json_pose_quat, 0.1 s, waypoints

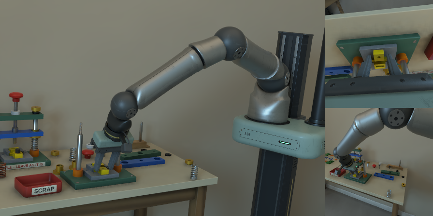R 643 -238 855, -15 -39 -91, 94 -35 0, 36. Base. Camera 1639 654 1304, -80 -56 -19, -59 80 9
{"arm": {"position": [0.643, -0.238, 0.855], "rotation": [0.124, 0.803, 0.555, -0.176], "gripper": 0.036}, "base": [0.000, 0.000, 0.000]}

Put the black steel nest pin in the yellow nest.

{"arm": {"position": [0.613, -0.215, 0.876], "rotation": [0.124, 0.803, 0.555, -0.177]}, "base": [0.000, 0.000, 0.001]}
